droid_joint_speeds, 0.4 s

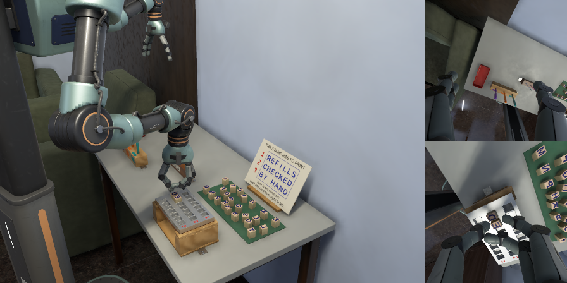R joints -34 13 116 14 -84 50, 220 -277 126, -4 4 -100, 72 -69 -6, 4, tips 0 -18 146, 12 18 146, -12 -12 128. L joints 53 0 55 0 -108 90, 656 238 375, 0 0 -100, 0 -100 0, 126, tips 0 75 145, 12 -74 147, -12 -74 147. Torso joints 922. Base. Camera -433 -934 733, 70 56 -44, 62 -78 -1

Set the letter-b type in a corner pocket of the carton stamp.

[0.43, 0.39, -0.37, 0.36, -0.01, -0.41, 0.96, 0.000, 0.000, 0.000, 0.000, 0.000, 0.000, 0.000, 0.000, 0.000, 0.00, 0.00, 0.00, 0.00, 0.00, 0.00, 0.00, 0.000, 0.000, 0.000, 0.000, 0.000, 0.000, 0.000, 0.000, 0.000, 0.000, 0.000, 0.000, 0.000]
